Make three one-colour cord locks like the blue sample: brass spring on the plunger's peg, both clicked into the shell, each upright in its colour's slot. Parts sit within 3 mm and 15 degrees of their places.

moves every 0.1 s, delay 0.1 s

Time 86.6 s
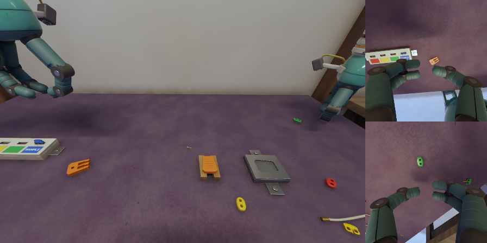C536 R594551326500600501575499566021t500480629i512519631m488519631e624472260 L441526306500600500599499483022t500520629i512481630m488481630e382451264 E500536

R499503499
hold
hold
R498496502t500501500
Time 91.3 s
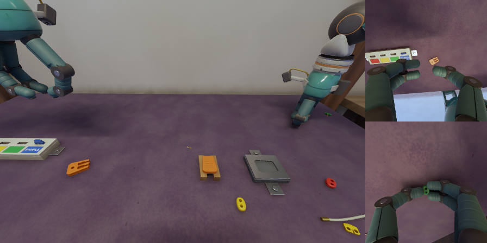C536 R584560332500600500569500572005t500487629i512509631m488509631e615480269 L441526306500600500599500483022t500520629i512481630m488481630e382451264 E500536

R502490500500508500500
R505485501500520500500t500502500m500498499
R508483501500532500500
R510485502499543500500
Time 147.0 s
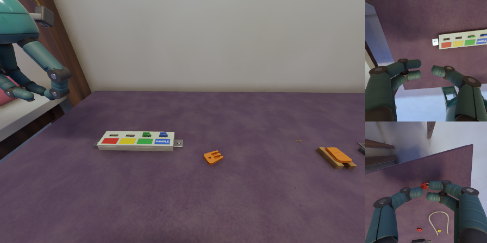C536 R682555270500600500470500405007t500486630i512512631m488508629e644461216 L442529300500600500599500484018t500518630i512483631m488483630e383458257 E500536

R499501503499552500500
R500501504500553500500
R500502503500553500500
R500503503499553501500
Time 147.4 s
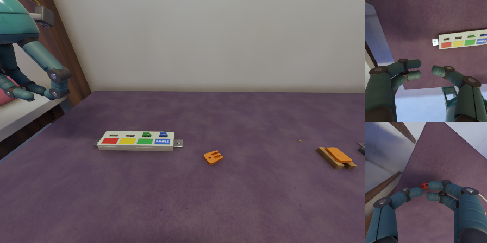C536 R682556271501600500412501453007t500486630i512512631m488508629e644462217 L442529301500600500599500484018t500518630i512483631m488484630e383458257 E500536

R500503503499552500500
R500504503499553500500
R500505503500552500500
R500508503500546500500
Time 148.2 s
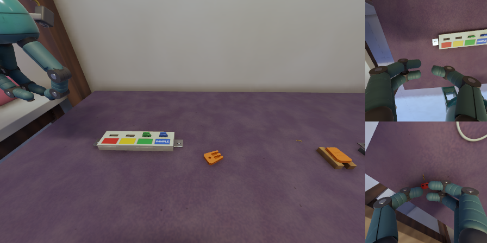C536 R682560273500600500431500572007t500486630i512512631m488508629e644466220 L442529301500600500599500484018t500518630i512483631m488483630e383458257 E500536

hold
hold
R500500500500502500500
R500501499500503500500
R500503499
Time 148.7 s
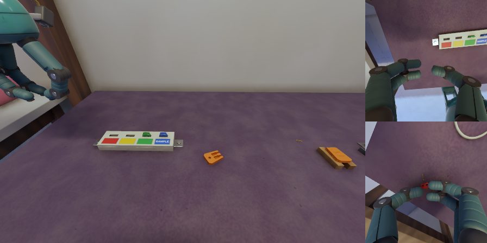C536 R682561273500600500433500574007t500486630i512512631m488508629e644466220 L442529301500600500599500484018t500518630i512483631m488484630e383458257 E500536

R500505499
R500506500
R500505500
R500500500
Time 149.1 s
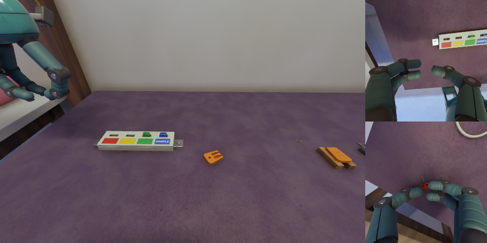C536 R682562273500600500434500575007t500486629i512512631m488508629e644467220 L442529301500600500599500484018t500518630i512483631m488483630e383458257 E500536

hold
hold
hold
hold
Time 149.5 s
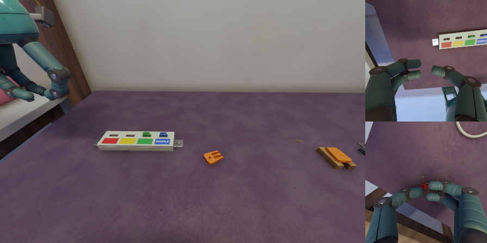C536 R682562273500600500434500575007t500486629i512512631m488508629e644467220 L442529300500600500599500484018t500518630i512483631m488484630e383458257 E500536

hold
R500500500500501500500
R499500499500502500500
R499500498500502500500
R499500497
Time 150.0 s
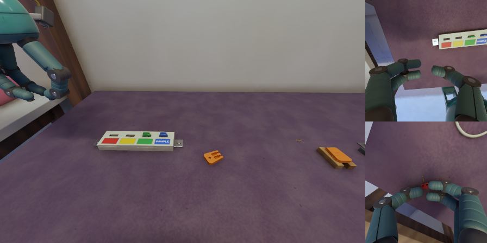C536 R682562273500600500435500576007t500486629i512512631m488508629e644467220 L442529301500600500599500484018t500518630i512483631m488483630e383458257 E500536

R498500498
hold
hold
R500500499
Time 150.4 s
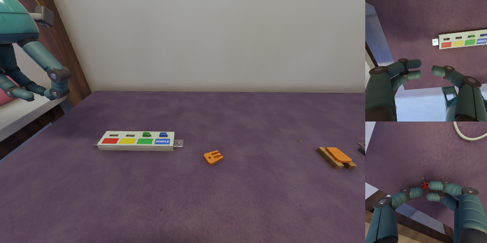C536 R681562272500600500435500576007t500486630i512512631m488508629e644466219 L442529301500600500599500484018t500518630i512483631m488484630e383458257 E500536

hold
hold
hold
Rt500502499i500498499
Rt500499500i500501500
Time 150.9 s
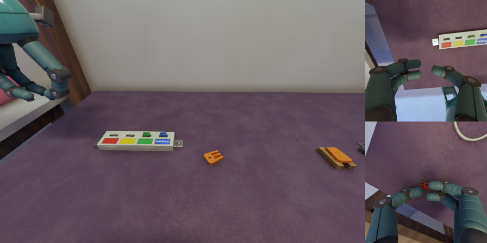C536 R681562272500600500435500576007t500486630i512512631m488508629e644466219 L442529301500600500599500484018t500518630i512483631m488483630e383458257 E500536

Rt500498500i500502500m500502500
Rt500497500i500503500m500503500
Rt500492500i500509500m500512501
Rt500492500m500512501
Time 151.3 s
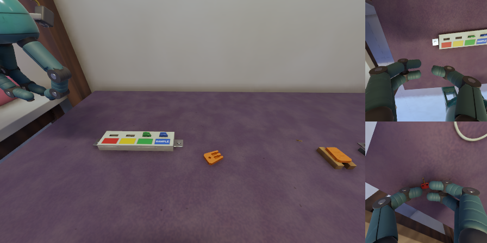C536 R681562272500600500435500576010t500484630i512514631m488509629e644466219 L442529301500600500599500484018t500518630i512483631m488483630e383458257 E500536

Rt500494500m500510501
hold
hold
Rm500501500
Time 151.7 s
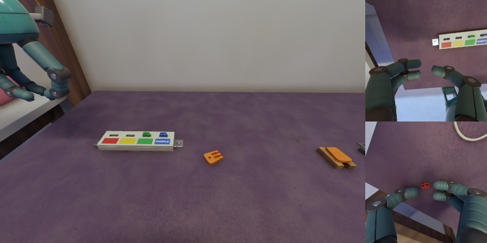C536 R681562272500600500435500576028t500476629i512521631m488521630e644466219 L442529301500600500599500484018t500518630i512483631m488483630e383458257 E500536

Rt500501500
hold
R500499500
R500496500
R500494500
R500493500
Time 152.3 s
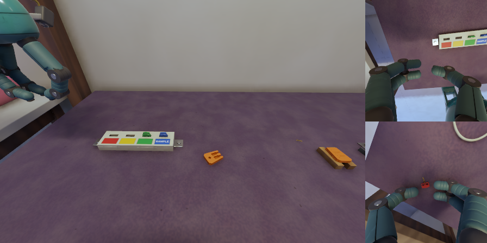C536 R681561272500600500435500576027t500477629i512522631m488521630e644465219 L442529300500600500599500484018t500518630i512483631m488483630e383458257 E500536

R500494500500487500500
R499496500500467500500
R499499499500454500500
R500500499501451500500
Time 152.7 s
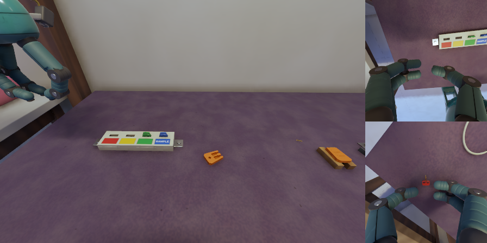C536 R681559272500600500415500552027t500477629i512522631m488521630e644464218 L442529301500600500599500484018t500518630i512483631m488483630e383458257 E500536

R500500500501450500500
R499499499500450500500
R499500499500450500500
R499500499501450500500
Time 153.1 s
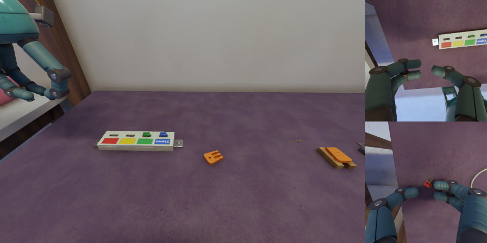C536 R680559271500600500402500481027t500477629i512522631m488521630e644464218 L442529301500600500599500484018t500518630i512483631m488483630e383458257 E500536

R499500499501450500500
R499499500501450500500
R499500499500450500500
R499501499500450500500
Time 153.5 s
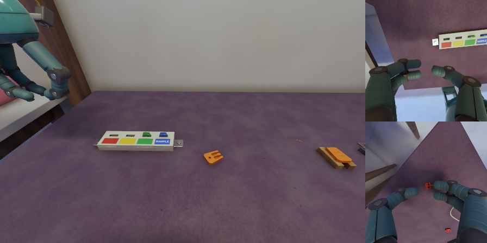C536 R680559271500600500440500420027t500477629i512522631m488521630e644464217 L442529301500600500599500484018t500518630i512483631m488483630e383458257 E500536

R499501499501449500500
R499500499501449500500
R500500499501450499500
R500500499501450499500
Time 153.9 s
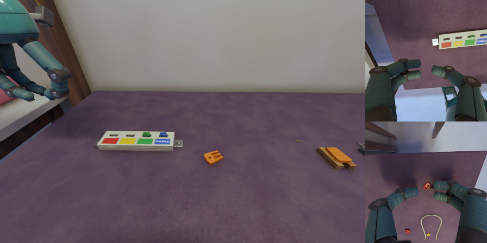C536 R680559271500600500511500401027t500477629i512522631m488521630e644464216 L442529300500600500599500484018t500518630i512483631m488483630e383458257 E500536

R499500499500449500500
R499500499500449500500
R499500499500450500500
R500500499501450500500
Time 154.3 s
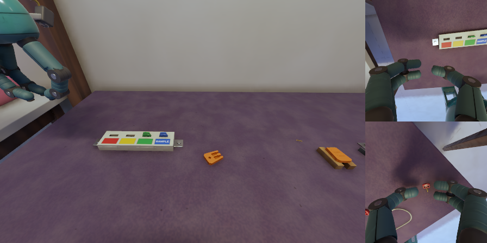C536 R679559270500600500576500434027t500477629i512522631m488521630e645464215 L442529301500600500599500484018t500518630i512483631m488483630e383458257 E500536

R499500500501450500500
R499501499500450500500
R499501499500449500500
R499501499501450500500
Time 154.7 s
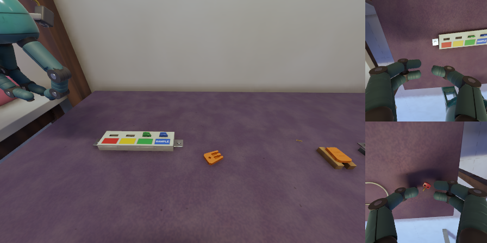C536 R679559270500600500600500503027t500477629i512522631m488521630e645465214 L442529301500600500599500484018t500518630i512483631m488483630e383458257 E500536

R499501499501450500500
R499501499500450500500e499499500
R499504499500463500500
R500505500500483500500
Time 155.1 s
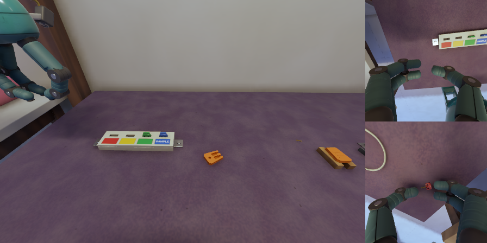C536 R679560269500600500573500568027t500477629i512522631m488521630e645465214 L442529301500600500599500484018t500518630i512483631m488483630e383458257 E500536

R500507500
R501506501
R501504500
hold
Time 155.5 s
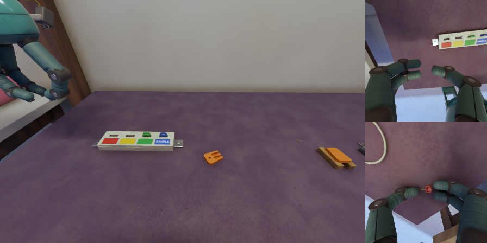C536 R679562270500600500567500574027t500477629i512521630m488521630e645467214 L442529300500600500599500484018t500518630i512483631m488483630e383458257 E500536

hold
Rt500505500i500495500m500496500
R499501499
R499501499500499500500m500496500
Rt500503500i500496500m500496500
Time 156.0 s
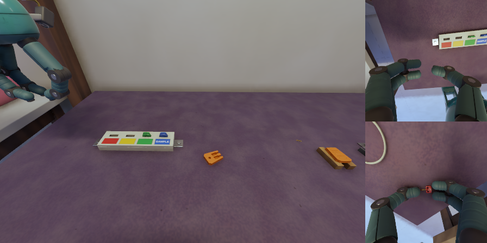C536 R679562269500600500567500574020t500481629i512518630m488518630e645467214 L442529300500600500599500484018t500518630i512483631m488483630e383458257 E500536

hold
Rt500503500
Rt500500499
Rt500502498i500497499m500498499
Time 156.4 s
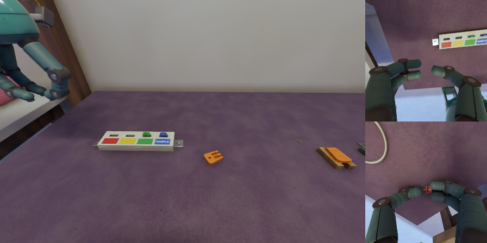C536 R679562269500600500567500574014t500484629i512515630m488515630e645467214 L442529300500600500599500484018t500518630i512483631m488484630e383458257 E500536

Rm500497499
Rt500502499i500497499
Rt500502500m500498500
Ri500498500m500498500
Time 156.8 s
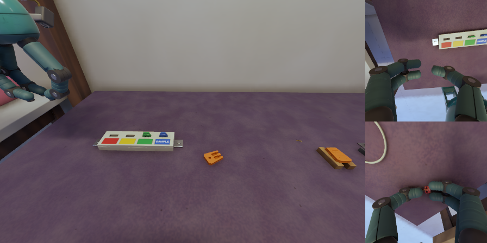C536 R679563269500600500567500574011t500485628i512512629m488513629e645467214 L442529300500600500599500484018t500518630i512483631m488483630e383458257 E500536

Rt500502500
Rt500502500i500498500m500498500
Ri500498500m500497500
Rt500503499i500497499
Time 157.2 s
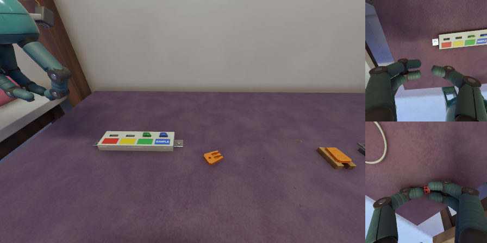C536 R679562269500600500567500574009t500486628i512512630m488512630e645467214 L442529301500600500599500484018t500518630i512483631m488483630e383458257 E500536

Rt500497501i500505501m500504501
Rt500492502i500510501m500509501
Rt500490502i500511501m500511501
Rt500491502i500506501m500510501
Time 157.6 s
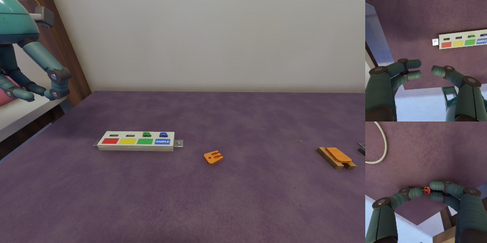C536 R679562269500600500567500574016t500483629i512516630m488516630e645467214 L442529300500600500599500484018t500518630i512483631m488484630e383458257 E500536

Rt500496501
Ri500501500
hold
Rt500501500m500501500
Rt500502500i500499500
Rt500505498i500497499m500498499
Rt500505498i500496499m500497499
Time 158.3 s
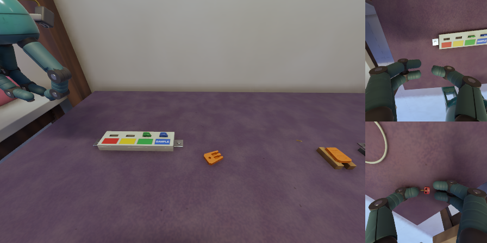C536 R679562269500600500567500574026t500478630i512520630m488523630e645467214 L442529300500600500599500484018t500518630i512483631m488483630e383458257 E500536

hold
R500498500
R500495500t500501500
R500494500t500501500m500499500
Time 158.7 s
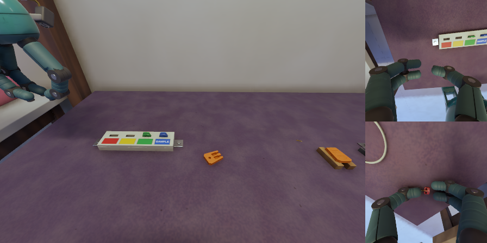C536 R679562269500600500567500574019t500483628i512517630m488520629e645467214 L442529300500600500599500484018t500518630i512483631m488484630e383458257 E500536

Rt500501500i500499500m500498500
Rt500497501i500502501m500499501
hold
R500499500
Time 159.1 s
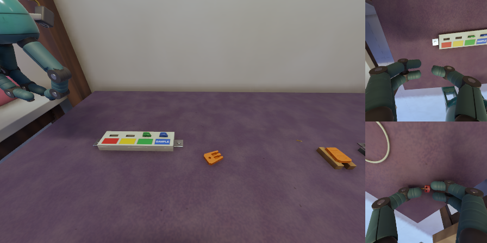C536 R679561269500600500567500574017t500483628i512516630m488519629e645466214 L442529301500600500599500484018t500518630i512483631m488483630e383458257 E500536

R500496500t500499501
R498490501
R495482502500499500500
R486475506500496500500
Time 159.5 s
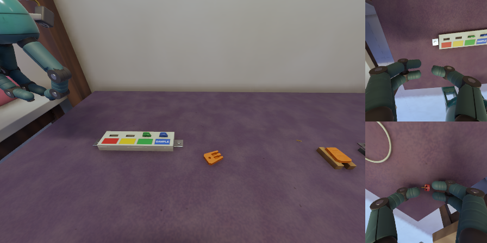C536 R678559269500600500567500574021t500480629i512518630m488519630e645464214 L442529300500600500599500484018t500518630i512483631m488484630e383458257 E500536

R473472513500493500500
R461477518500490500500
R454487521500489500500
R454499521500489501500
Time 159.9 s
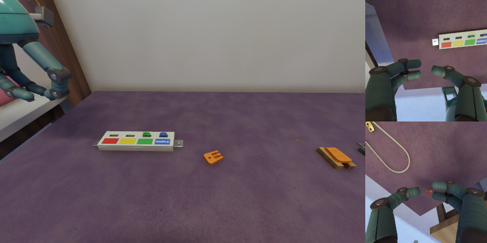C536 R668548274500600500559500581021t500481629i512518630m488519630e643454213 L442529301500600500599500484018t500518630i512483631m488484630e383458257 E500536

R459512519500490501500
R469519515500492500500
R483521508500495500500
R493516503
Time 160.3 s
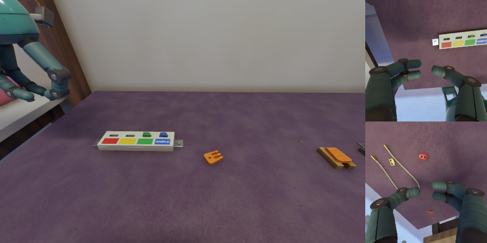C536 R650552282500600500547500588021t500481629i512518630m488519630e644460216 L442529301500600500599500484018t500518630i512483631m488484630e383458257 E500536

R498508500
hold
hold
hold
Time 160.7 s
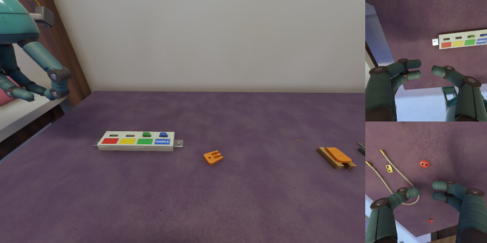C536 R648556283500600500545500589021t500481629i512518630m488519630e644463217 L442529300500600500599500484018t500518630i512483631m488483630e383458257 E500536

R500495501500503500500t500502500i500499500m500499500
R498489501500509500500t500504498i500498499m500498499
R495486502500524500500t500501500i500499500m500499500
R493487504500538500500
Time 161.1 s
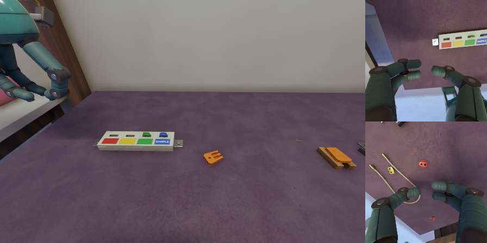C536 R648553283500600500554500584018t500483629i512517630m488518630e644462216 L442529300500600500599500484018t500518630i512483631m488483630e383458257 E500536

R491492505499545500500m500500501
R491496505499547500500
R490501504500547500500
R490503504500547500500
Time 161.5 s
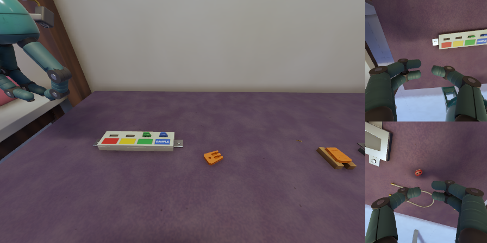C536 R644550285500600500594500533019t500482629i512517630m488518631e644460217 L442529301500600500599500484018t500518630i512483631m488484630e383458257 E500536

R491507504500548500500
R491510504499548500500
R491514505499546500500
R492517504500541500500
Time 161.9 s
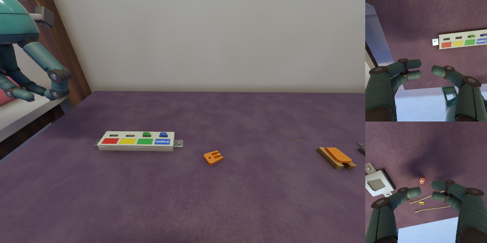C536 R640553287500600500593500464019t500482629i512517630m488518631e644464219 L442529300500600500599500484018t500518630i512483631m488483630e383458257 E500536

R495517502500527500500
R498513501500514500500
R499508501
hold
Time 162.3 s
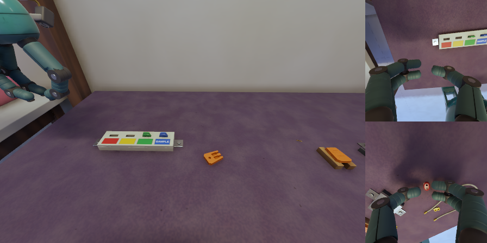C536 R638560287500600500576500435019t500482629i512517630m488518631e644469220 L442529300500600500599500484018t500518630i512483631m488484630e383458257 E500536

hold
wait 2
R500500501500499500500
R499501501
R499503501500499500500
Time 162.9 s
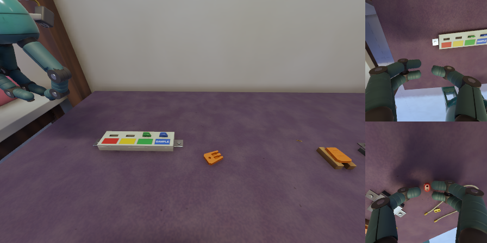C536 R638560288500600500576500435019t500482629i512517630m488518631e644470221 L442529301500600500599500484018t500518630i512483631m488484630e383458257 E500536

R500505500
R500506500
R500506500
R500506500
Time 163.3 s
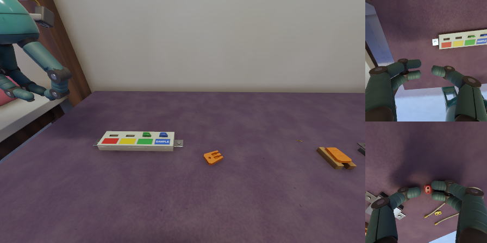C536 R638562288500600500577500436019t500482629i512517630m488518631e644472221 L442529300500600500599500484018t500518630i512483631m488484630e383458257 E500536

R500500500
Rt500499500
hold
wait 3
Rt500501500m500499500
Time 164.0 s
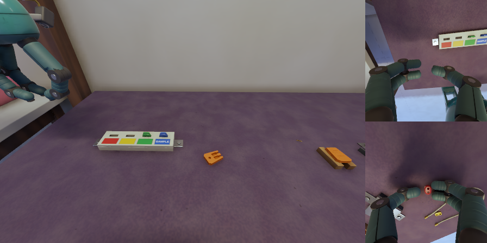C536 R638563288500600500577500436020t500481629i512517630m488518631e644472221 L442529300500600500599500484018t500518630i512483631m488483630e383458257 E500536

Rt500505500i500495500m500495500
R500500499
R500500499500499500500t500504500m500495500
Rt500503500i500495500m500495500
Rt500503500i500495500m500495500
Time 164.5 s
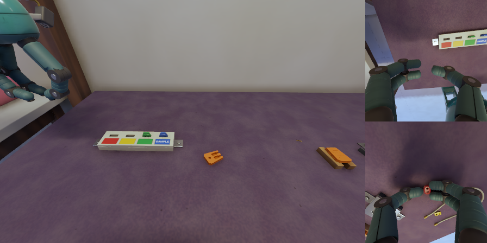C536 R638563288500600500577500436010t500486629i512513630m488513631e644472221 L442529301500600500599500484018t500518630i512483631m488484630e383458257 E500536

Rt500503500m500495500
Rt500499500i500500499m500499500
Rt500501499i500499499m500499499
Rt500502498i500498498m500498498
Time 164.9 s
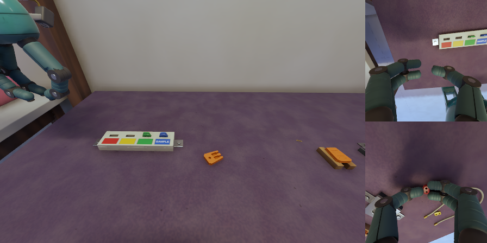C536 R638562288500600500577500436007t500486630i512511631m488510631e644472221 L442529301500600500599500484018t500518630i512483631m488483630e383458257 E500536

R500501500i500498499
Rt500503499i500497499
hold
hold
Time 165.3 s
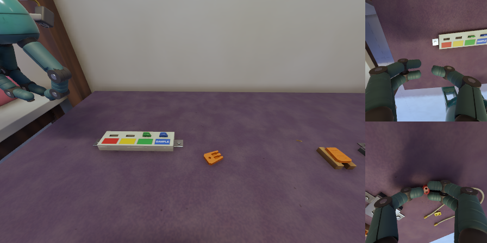C536 R638563288500600500577500436006t500487629i512511630m488510630e644472221 L442529300500600500599500484018t500518630i512483631m488483630e383458257 E500536

R500497500
R501492499500501500500
R502486498500505500500
R505480496500510500500
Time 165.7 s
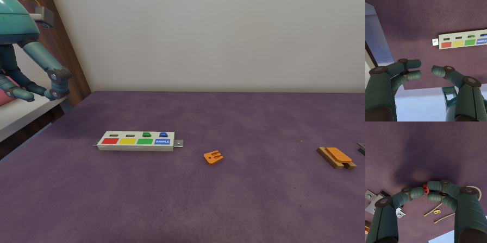C536 R638560287500600500576500435005t500488629i512510630m488510630e644471221 L442529300500600500599500484018t500518630i512483631m488484630e383458257 E500536

R514475491500522500500
R522472486500535500500
R527476482500545500500
R529483481500549500500
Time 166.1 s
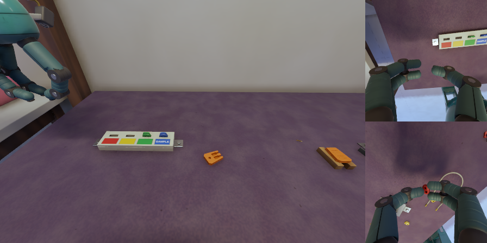C536 R645550283500600500546500411005t500488629i512510630m488510630e644460217 L442529300500600500599500484018t500518630i512483631m488484630e383458257 E500536

R531491481499551500500
R532498481499552500500
R531506480499551500500
R529513481500549500500
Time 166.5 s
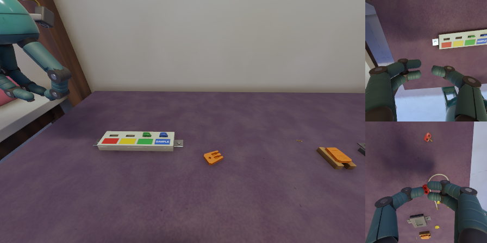C536 R658547275500600500472500404005t500488629i512510630m488510630e642450213 L442529301500600500599500484018t500518630i512483631m488483630e383458257 E500536

R524521484500540500500
R517526489500529500500
R509523493500516500500
R504517497500507500500
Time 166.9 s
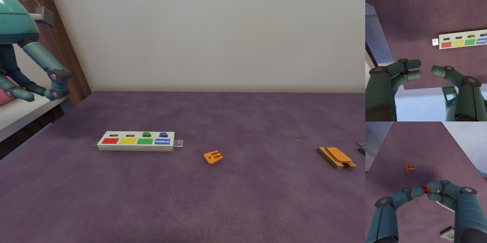C536 R667556269500600500427500432005t500488629i512510630m488510630e643453213 L442529301500600500599500484018t500518630i512483631m488483630e383458257 E500536

R501509499
hold
hold
hold
R506501495
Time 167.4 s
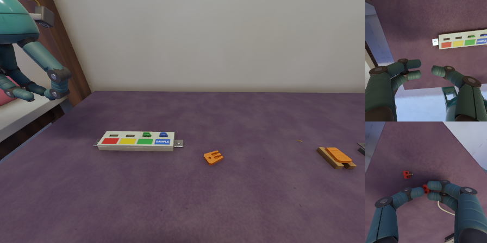C536 R668559268500600500424500434005t500488629i512510630m488510630e644457213 L442529301500600500599500484018t500518630i512483631m488483630e383458257 E500536

R511502490
R512503487
R509505489
R505506494
